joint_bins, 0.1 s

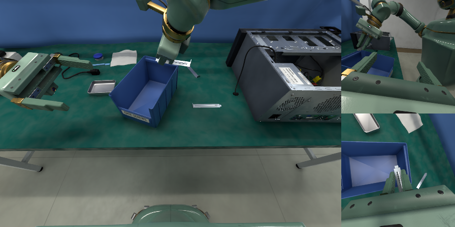R joints 140 16 -111 98 -105 62 -10, 618 21 171, 46 29 -84, 88 -27 39, 17. L joints 40 54 -2 113 -66 94 -92, 453 212 212, -12 -99 -7, -99 13 -11, 110. Torso joints 132. Camera 241 -1 399, 56 -1 -83, -1 -100 0

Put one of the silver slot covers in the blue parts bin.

132 114 124 124 121 128 145 1 129 128 128 128 128 128 129 255 127
